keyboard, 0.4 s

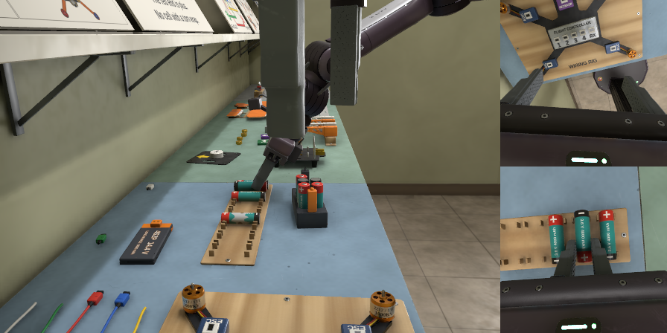R 6 299 873, -50 87 6, 13 0 99, 20. L 46 44 294, 0 100 0, 46 0 89, 110. Base. Camera 333, -1 29 96, 100 4 0

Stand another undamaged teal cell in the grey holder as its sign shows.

R> d4 r43 s4 k14 e14 j1 x8
